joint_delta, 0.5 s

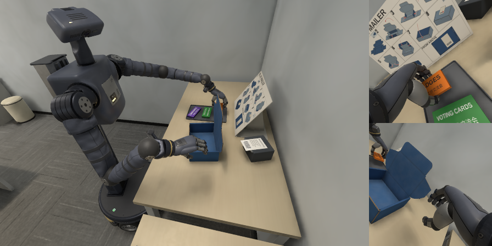R joints 10 13 19 125 45 -79 -24, 524 -266 194, 43 19 -88, 80 37 47, 42, tips 14 18 124, 21 75 125, 4 75 125, -13 75 122, -27 77 109. L joints 62 38 -65 63 62 -49 11, 706 279 64, 0 -1 -100, -97 23 0, 53, tips 15 -13 125, 21 -81 125, 4 -82 125, -12 -82 122, -27 -79 109. Torso joints 662. Base. Camera 513 -735 721, -5 79 -62, 100 2 -6

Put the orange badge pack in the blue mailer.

R500500500498500501499499t500500500i499501500m500500500 L471594490787369399764485t500489499i500506500m500503500r500502500l500500500 B500500500
